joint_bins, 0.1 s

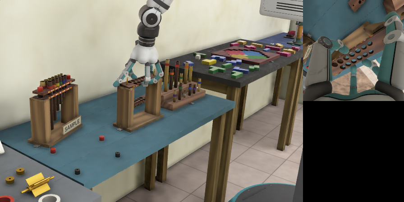R joints -51 66 81 -12 28 -132, 468 456 773, 13 0 -99, -97 -22 -13, 46, tips 0 -31 132, 101 -33 138, 18 25 133, -18 25 132, -104 -34 137. Torso joints 770. Base. Camera -645 1362 1223, 71 -61 -34, -64 -77 5

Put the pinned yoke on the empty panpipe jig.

130 129 125 139 133 117 70 128 128 128 128 128 128 128 128 128 128 128 128 128 128 128 128 128 128 128
